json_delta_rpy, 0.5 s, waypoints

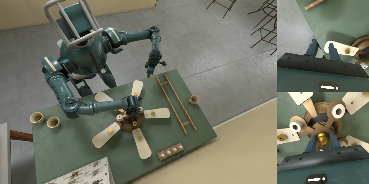R 515 -2 152, 0 0 -100, 93 36 0, 41. L 374 303 195, 0 0 -100, 57 -82 0, 40. Base. Camera 673 -197 1024, -25 36 -90, 66 74 11

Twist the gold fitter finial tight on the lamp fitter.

{"right": {"position": {"x": 0.3, "y": -0.1, "z": 0.5}, "rotation": {"roll": 0.0, "pitch": 0.2, "yaw": 48.6}, "grip": 0.03}, "left": {"position": {"x": -0.2, "y": 0.3, "z": 0.1}}, "base": {"forward": 0.1, "left": 0.2, "turn_left": 0.0}}
